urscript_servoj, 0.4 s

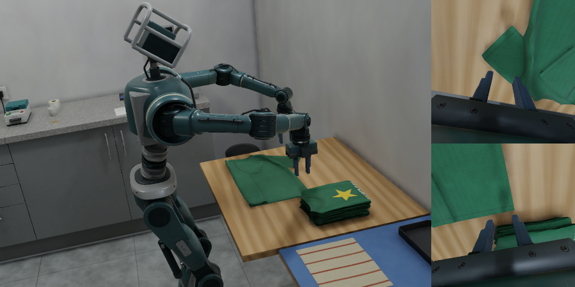R joints 91 36 -109 85 -88 72 -41, 513 -196 102, -1 0 -100, 100 0 -1, 34. L joints 87 19 -106 65 95 -74 -45, 565 121 100, 0 0 -100, -100 0 0, 38. Torso joints 453. Base. Camera -84 -1768 970, 16 91 -39, 97 -22 -11
servoj([1.5807, 0.6323, -1.9010, 1.4919, -1.5322, 1.2537, -0.7229]) # right
rq_move(176) # right
servoj([1.5263, 0.3329, -1.8457, 1.1313, 1.6574, -1.2976, -0.7777]) # left
rq_move(167) # left
set_torso([0.453])
set_base([0.000, 0.000, 0.0000])

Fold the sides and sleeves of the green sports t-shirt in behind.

servoj([1.5755, 0.6259, -1.9006, 1.4778, -1.5337, 1.2499, -0.7294]) # right
servoj([1.5210, 0.3232, -1.8428, 1.1080, 1.6552, -1.2954, -0.7901]) # left
